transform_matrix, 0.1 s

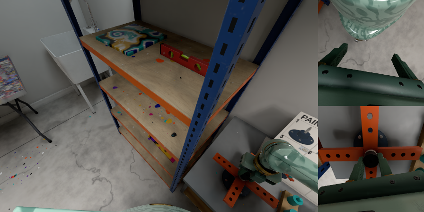R 272 -340 898, -1 0 -100, -51 -86 1, 33. L 43 249 544, -9 -24 -97, -95 33 1, 110. Base. Camera 110 4 1492, 66 3 -75, 5 -100 0
right matrix: 0.859 -0.513 -0.009 0.272 -0.513 -0.859 -0.004 -0.340 -0.006 0.008 -1.000 0.898; gripper: 0.033
left matrix: -0.313 -0.945 -0.092 0.043 -0.914 0.326 -0.241 0.249 0.258 0.008 -0.966 0.544; gripper: 0.110
base: 0.000 0.000 0.000

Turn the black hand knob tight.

right matrix: 0.517 -0.856 -0.012 0.272 -0.856 -0.517 -0.007 -0.341 0.000 0.014 -1.000 0.898; gripper: 0.000
left matrix: -0.312 -0.946 -0.092 0.043 -0.914 0.325 -0.241 0.249 0.258 0.009 -0.966 0.544
